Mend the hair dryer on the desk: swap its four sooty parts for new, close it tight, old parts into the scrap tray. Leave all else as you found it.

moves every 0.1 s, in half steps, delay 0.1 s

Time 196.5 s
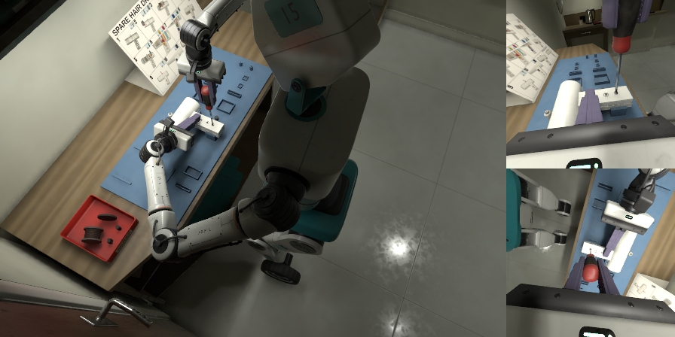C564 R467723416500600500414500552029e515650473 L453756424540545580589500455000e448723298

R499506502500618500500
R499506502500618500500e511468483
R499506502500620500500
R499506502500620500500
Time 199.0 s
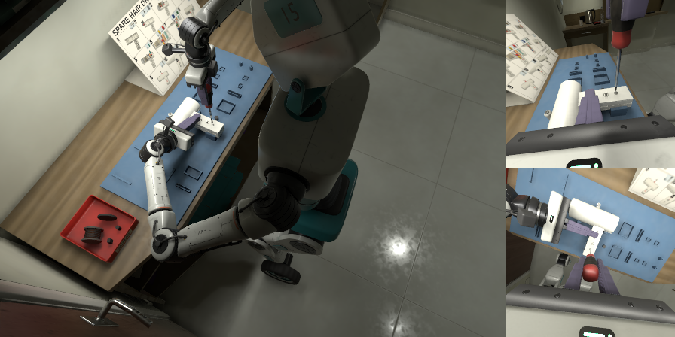C564 R466721416500600501503499600029e518642469 L453756424540545580589500455000e448723298

R499500497500384500500
R498500499500384500500e490528515
R500500500500384500500
R501500498500384500500
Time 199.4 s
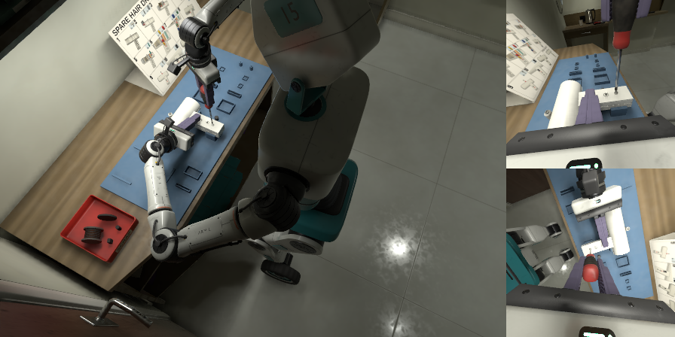C564 R466721416500600500425500566029e515649473 L453756424540545580589500455000e448723298

R501502498500382500500e489528512
R500500500500382500500
R502500501500384500500
R502502501500384500500e493524507
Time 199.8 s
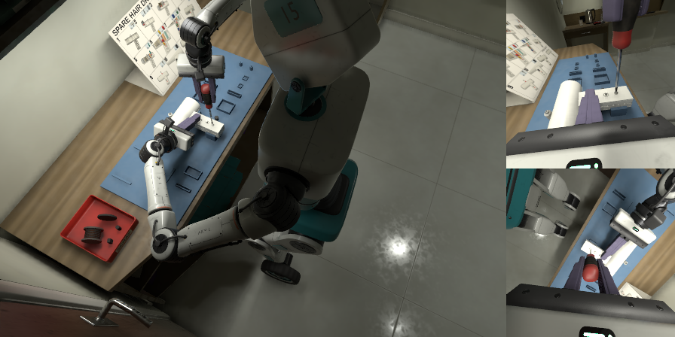C564 R467721416500600500401499484029e513655475 L453756424540545580589500455000e449723298

R500500500500382500500
R500500500500382500500
R499500502500384500500e492522504
R501500503502384501500
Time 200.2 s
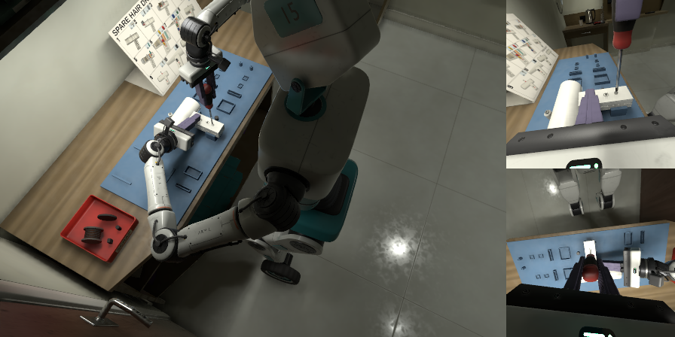C564 R467722416500600499450499413029e512660477 L453756424540545580589500455000e448723298

R502500501502384501500
R500502500501390498500
R499510502501432498500e494512501
R499516502500484500500
